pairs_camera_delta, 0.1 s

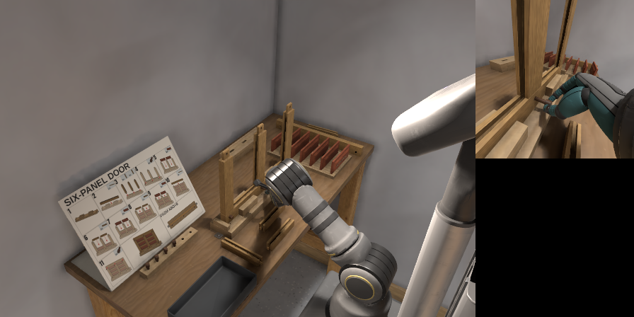R 112 112 1465, -41 38 83, 58 -59 56, 3, tips 14 28 104, 14 49 106, 6 38 55. Base. Camera 979, 0 -83 -56

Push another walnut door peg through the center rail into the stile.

position x=-5 y=-1 z=+2 rotation rx=+0.0 ry=+0.1 rz=+0.0 grip=-3 thumb thumb_x=+0 thumb_y=+6 thumb_z=-2 index index_x=+1 index_y=-6 index_z=-2 middle middle_x=+0 middle_y=+0 middle_z=+0 | base forward=+0 left=+0 turn_left=+0.0
